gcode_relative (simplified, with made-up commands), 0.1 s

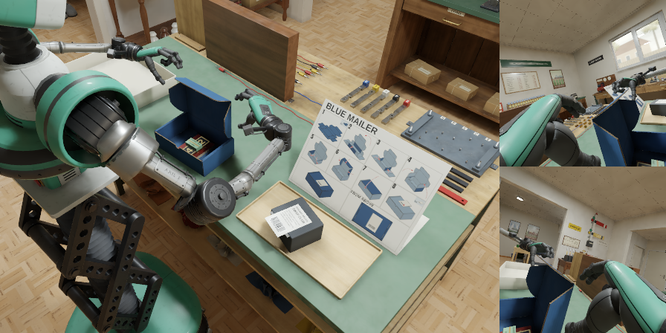R 506 -160 1042, 5 78 -63, 54 51 67, 74, tips 15 2 124, 24 91 126, 7 91 125, -10 40 66, -22 39 59. L 503 175 1046, 7 -77 -63, -54 50 -68, 75, tips 15 -2 125, 24 -91 125, 6 -91 125, -10 -40 66, -21 -39 60. Base. Camera -266 -876 1847, 53 47 -71, 66 -75 0

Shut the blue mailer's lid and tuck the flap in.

T1 G91 G1 X0.0 Y13.5 Z-3.9 A1.1 B0.1 C-0.5 S74.3
T2 G91 G1 X-1.3 Y-12.4 Z-4.5 A-1.7 B0.2 C1.0 S74.4
